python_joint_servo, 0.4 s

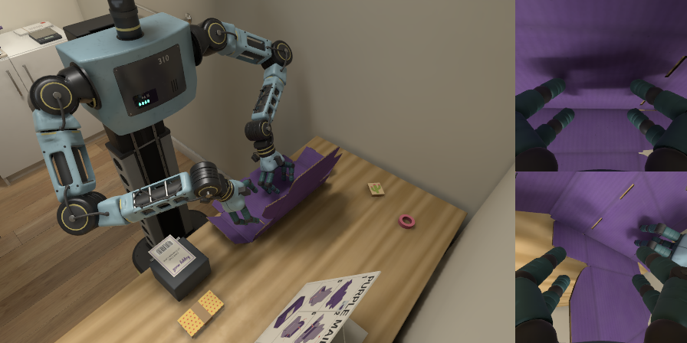R joints 32 22 -50 105 53 -76 -75, 435 34 126, 11 54 -83, -67 66 34, 75, tips 18 -45 131, 19 46 131, -19 46 131, -19 -46 131. L joints 30 65 -77 124 14 -62 -13, 396 233 24, 49 2 -87, -1 100 2, 64, tips 19 36 120, 19 -44 122, -19 -38 120, -19 38 121. Torso joints 766. Base. Camera 864 -389 865, -49 52 -70, 73 68 0
right.servo_j([0.553, 0.385, -0.869, 1.834, 0.918, -1.329, -1.316])
right.gripper.move(0.075)
right.move_thumb(0.018, -0.045, 0.131)
right.move_index(0.019, 0.046, 0.131)
right.move_middle(-0.019, 0.046, 0.131)
right.move_ring(-0.019, -0.046, 0.131)
left.servo_j([0.522, 1.129, -1.336, 2.169, 0.252, -1.085, -0.227])
left.gripper.move(0.064)
left.move_thumb(0.019, 0.036, 0.120)
left.move_index(0.019, -0.044, 0.122)
left.move_middle(-0.019, -0.038, 0.120)
left.move_ring(-0.019, 0.038, 0.121)
torso.move(0.766)
base.move(0.000, 0.000, 0.000)

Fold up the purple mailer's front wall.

right.servo_j([0.164, 0.413, -0.932, 2.239, 0.303, -1.436, -0.316])
right.move_index(0.019, 0.045, 0.131)
right.move_middle(-0.019, 0.045, 0.131)
right.move_ring(-0.019, -0.046, 0.132)
left.servo_j([0.774, 0.880, -1.271, 1.714, 1.028, -1.316, -0.746])
left.gripper.move(0.060)
left.move_thumb(0.019, 0.038, 0.120)
left.move_index(0.019, -0.039, 0.120)
